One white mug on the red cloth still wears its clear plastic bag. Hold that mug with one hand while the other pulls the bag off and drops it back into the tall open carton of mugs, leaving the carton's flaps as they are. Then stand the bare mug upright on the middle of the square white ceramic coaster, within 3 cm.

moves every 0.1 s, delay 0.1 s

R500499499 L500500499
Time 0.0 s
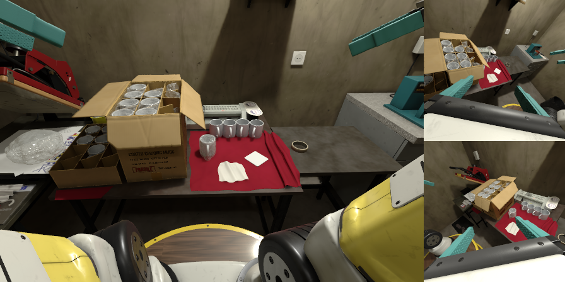C534 R574518365430557544556505583110e564487269 L431512340550558565584487447110e460491238

R498502502500501499500 L501501501
R496507506500504497500 L503504504500499501500
R492513513499507495500 L506509510500499502500
R489520521498510492500 L509513515500498502500
R486527528497512490500 L513516521500497503500e501502497
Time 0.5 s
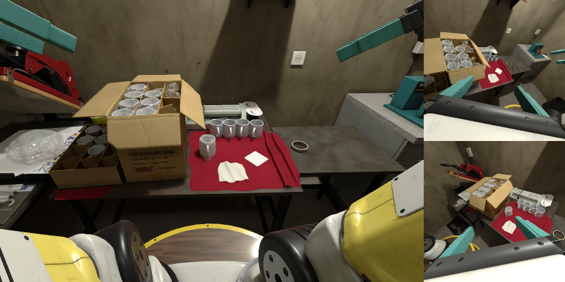C534 R571524372439562549564502577110e563487266 L434516344548559565585489448110e461491238

R484532530497513489500 L516518524500496503460e496504493
R483535531497513489500 L519519525500496502460e499502495
R483536531498513490500 L520519526501495502460e504501499
R483537530498512491500 L521518526502494501500e502501498
R483538528497511491500 L522517525502494500500e501501498
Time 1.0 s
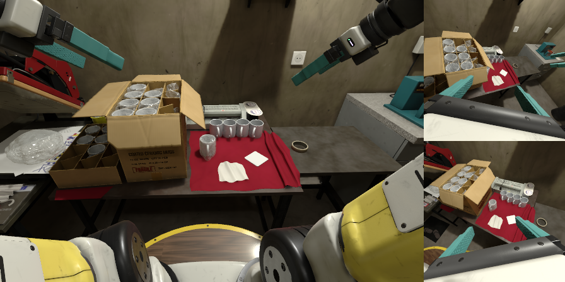C534 R562543389464574556579492560110e559485267 L444526359540560569589492455091e461492237

R482539527497509492500 L523516525502493500460e502500500
R482540526497508494500 L524516525503493499476e504499502
R483541524497507495500 L525515524503493497500e504498503
R482542523497505496500 L525514524503492497500e502498505
R482542522497504497500 L526514524503492496500
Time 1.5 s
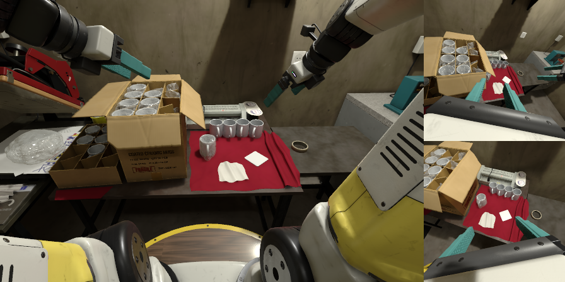C534 R551568405481582555586487549110e555483283 L459536375531556577594491468046e462491238

R482543521497504498500 L527514524503492495500
R481543520498503499500 L527513524502491495500
R481543519498502500500 L527512523502491494500
R481543518499501501500 L527513523502491493500
R480543518499500502500 L527513523502491493500
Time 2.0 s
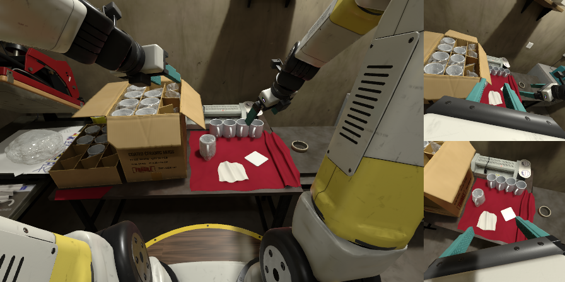C534 R542590416484584552588488546110e550485306 L473543387525551583597482482046e461488245

R481544517500500503500 L527513523501490492500
R481544516500500504500 L526514522500490492500
R481542515501499505500 L525514522500491492500
R480540514502499505500 L524514523499491492500
R481537513502499505500 L524515524497491492500
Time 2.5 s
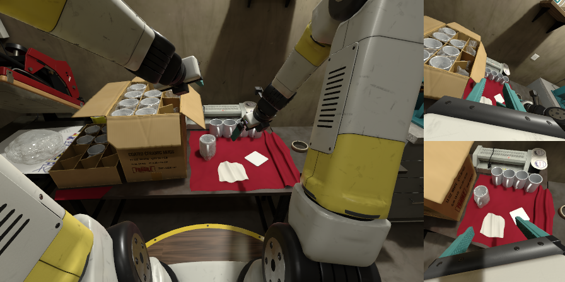C534 R530617425477582552588495547110e555495329 L488552402516549586594467502046e457483263

R483532512503499505500 L522516525496490492500
R483531512504500506500 L520518525495491492500
R480532513506500507500 L518519524493491493500
R477534515508501507500e561567532 L515520523492492494500e456513575
R475535518510502508500e555579532 L512521523491492495500e463519574
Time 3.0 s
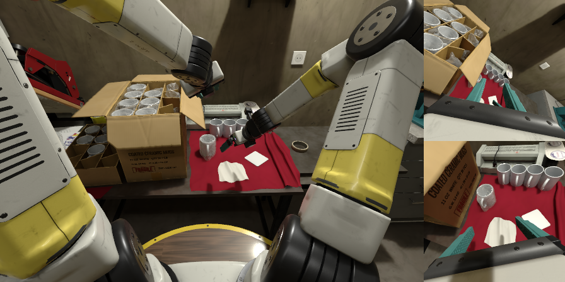C534 R519636433469574559589500546110e581519345 L498563416508558581587457523046e442484296

R473533519513503509500e548591530 L508522523490492496500e474523568
R474530520516505509500 L508523522488494497500
R474525519517507508500 L504523520488495498500
R476519518517508506500 L501522519488495499500
R478514516516508505500 L499520517489495500500
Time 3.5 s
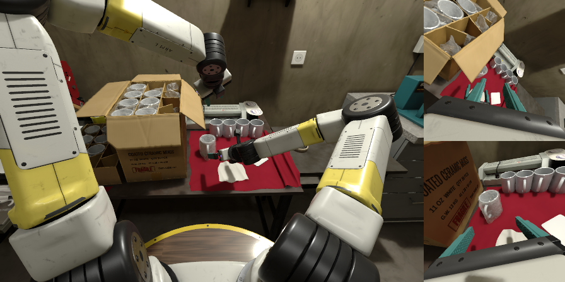C534 R506651443469551580593501536110e597567358 L501576428502575566582461542046e435496327

R480511514515508505500 L498518515490496501500
R485507510513507503500 L498513510492498501500
R490503506509505502500 L499509506495499501500
R495501503506503501500 L498504503497499500500
R497500501
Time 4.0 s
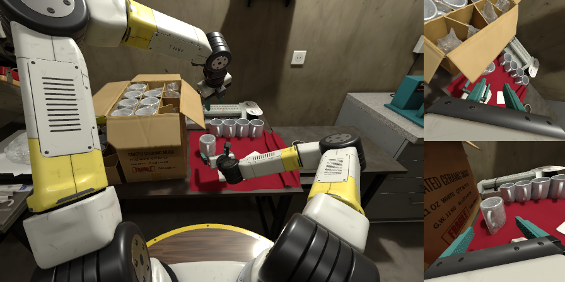C534 R500654448475536590596500527110e592590362 L500581432499582557581467549046e436504338

hold
L500499499
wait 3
R500499498 L499498498
hold
hold
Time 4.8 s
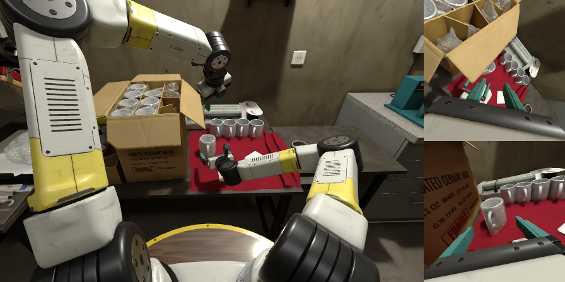C534 R500654448475536590596500527110e592590362 L500581432499582557581467549046e436503338

hold
R497504505
R495511513500501500500
R493519524
R491524533
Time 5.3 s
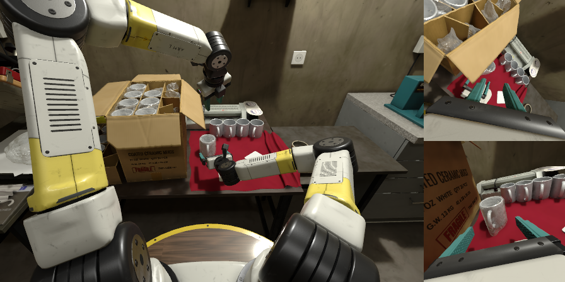C534 R498660456476536590597500526110e588594365 L500581432499582557581467549046e436503338

R489523538
R489518538
R491511532
R493506524
R495504519
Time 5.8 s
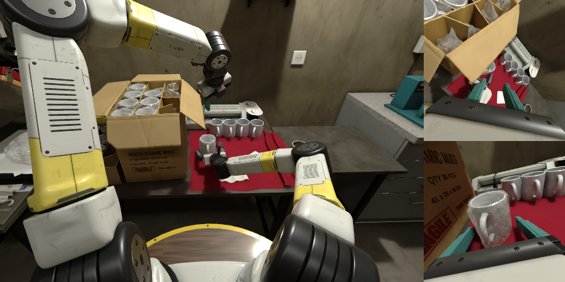C534 R493669473476536590597500526110e575602370 L500581432499582557581467549046e436503338

R495503515
R497501508
hold
hold
R500499499500500500460
R500499499500500500460
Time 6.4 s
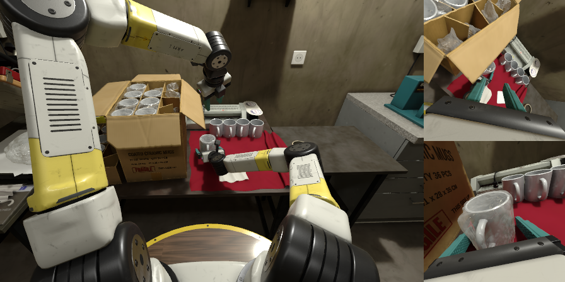C534 R492669477476536590597500526110e572603371 L500581432499582557581467549046e436503338

R500499499500500500460
R500499499500500500460
R500499499500500500460
R500499499500500500490
R500499499500500500490
R500499499500500500490
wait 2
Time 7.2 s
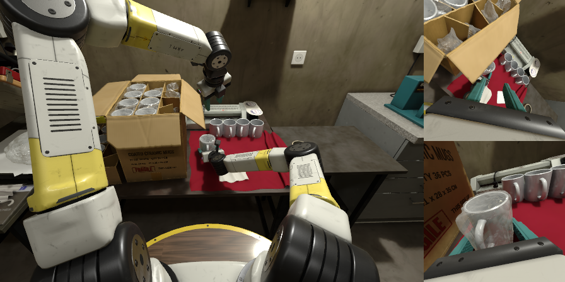C534 R492669477476536590597500526083e572603371 L500581432499582557581467549046e436503338

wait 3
R502494499 L502505499
R505489498500498500500 L505512500
R509485498501493500500 L510521501
R512486497501488500500 L513528502e508516522
R514491496500485500500 L516535503
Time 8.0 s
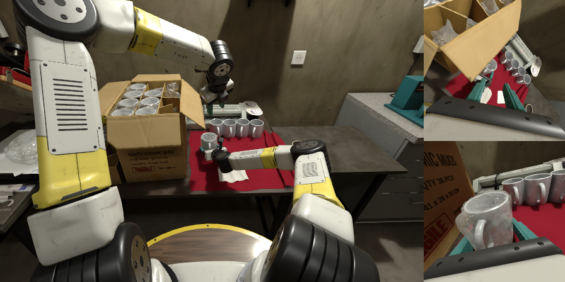C534 R496665476467536587593500536083e579598369 L504590433499582557581467549046e438507343

R514495495500484500500 L517539503
R514499494500484500500 L518540503
R514500494501484500500 L517540504
R514500495501484501500 L516540507
R514500494500484500500 L514540509e515530526
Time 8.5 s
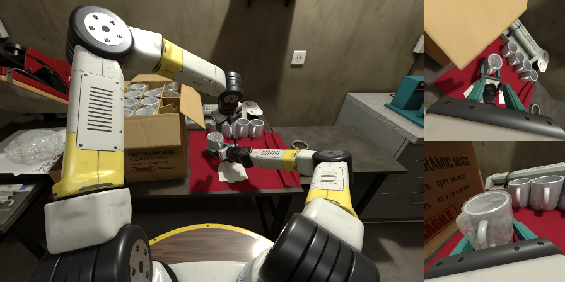C534 R503665473442536573578500563083e592605359 L514612436499582557581467549046e447518356

R514500494500486500500 L512540511e514532525
R512500495501487500500 L510539513e514532523
R509500496501490500500 L508535515501500500500e513531520
R505499497500494500500 L505530515
L503522511
